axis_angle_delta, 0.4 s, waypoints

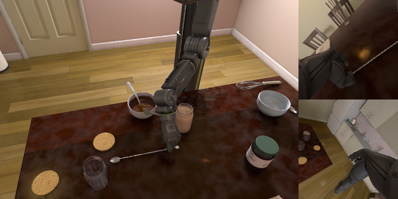R 585 22 662, 0 0 -100, 100 0 0, 81, tips 13 -10 103, 18 89 104, 3 90 105, -11 90 102, -24 88 86. L 531 488 32, 2 -1 -100, -36 -93 0, 10, tips 14 -24 91, 14 -55 92, 6 -37 62, -9 -34 55, -18 -33 50. Camera 875 815 743, -44 -57 -69, -80 61 1

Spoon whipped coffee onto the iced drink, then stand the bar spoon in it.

right position: 0.0 0.0 0.0; rotation: 0.51 -0.86 0.07 0.1
left position: 0.1 0.0 -3.2; rotation: 0.20 0.39 -0.90 2.5; gripper: 1.0; thumb: 0.0 -0.1 0.0; index: 0.0 0.2 0.0; middle: 0.0 0.0 0.0; ring: 0.0 0.0 0.0; little: 0.0 0.0 0.0
